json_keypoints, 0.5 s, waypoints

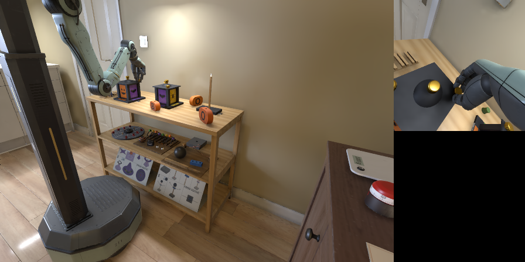R 543 195 934, 0 0 -100, 89 46 0, 14, tips 19 39 148, 32 72 150, 8 71 149, -13 48 75. Base. Camera -275 -1096 1185, 69 59 -42, 66 -75 3
{"arm": {"points": [542.9, 195.0, 1053.8, 527.7, 187.7, 933.8, 557.8, 203.0, 933.9], "thumb": [19.2, 38.9, 148.0], "index": [31.8, 72.0, 149.5], "middle": [8.1, 71.5, 148.9], "ring": [-13.4, 48.4, 74.6]}, "base": [0.0, 0.0, 0.000]}

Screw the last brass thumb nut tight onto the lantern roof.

{"arm": {"points": [542.7, 194.9, 1054.8, 533.1, 196.2, 934.8, 553.0, 193.9, 934.8], "thumb": [24.3, 71.0, 135.9], "index": [28.3, 56.7, 143.9], "middle": [6.7, 55.9, 141.9], "ring": [-13.4, 49.9, 68.6]}, "base": [0.1, 0.0, 0.000]}
